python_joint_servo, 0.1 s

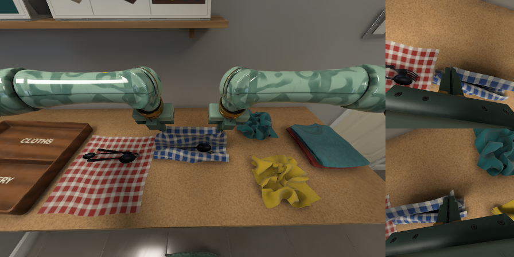R joints 113 32 -98 113 106 -96 113, 524 -101 932, 34 2 -94, 0 -100 -2, 2. L joints 111 34 -96 114 106 -99 112, 525 113 932, 34 -1 -94, 0 -100 1, 2. Torso joints 232. Base. Head 0 46. Camera 194 0 1266, 70 0 -72, 0 -100 0
right.servo_j([1.965, 0.561, -1.707, 1.979, 1.850, -1.680, 1.965])
right.gripper.move(0.002)
left.servo_j([1.940, 0.591, -1.678, 1.990, 1.853, -1.725, 1.959])
left.gripper.move(0.002)
torso.move(0.232)
base.move(0.000, 0.000, 0.000)
head.move(0.001, 0.799)

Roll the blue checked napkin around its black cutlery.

right.servo_j([1.965, 0.559, -1.708, 1.975, 1.852, -1.683, 1.963])
right.gripper.move(0.003)
left.servo_j([1.940, 0.589, -1.679, 1.986, 1.856, -1.727, 1.956])
left.gripper.move(0.003)
